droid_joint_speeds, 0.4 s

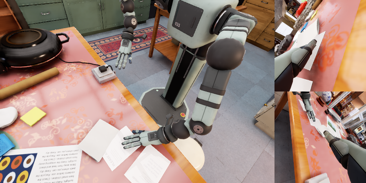R joints 137 14 12 134 -13 28 -49, 420 -86 882, 9 7 -99, 75 65 11, 25, tips 47 87 62, 22 121 81, 4 128 86, -15 122 82. L joints 99 16 -18 78 -48 15 -44, 568 277 735, 16 -8 -98, -83 53 -17, 26, tips 46 -87 62, 23 -122 80, 2 -129 85, -15 -122 82. Torso joints 694. Camera 755 405 1334, -44 -49 -76, -80 59 9

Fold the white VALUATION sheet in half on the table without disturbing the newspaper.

[0.00, 0.00, 0.00, 0.01, 0.00, 0.01, 0.00, 0.69, 0.000, 0.000, 0.000, 0.000, 0.000, 0.000, 0.000, 0.000, 0.000, 0.000, 0.000, 0.000, 0.45, -0.07, -0.16, 0.47, -0.05, -0.06, -0.06, 0.69, 0.000, 0.000, 0.000, 0.000, 0.000, 0.000, 0.003, -0.008, -0.010, 0.000, 0.000, 0.000, 0.000]
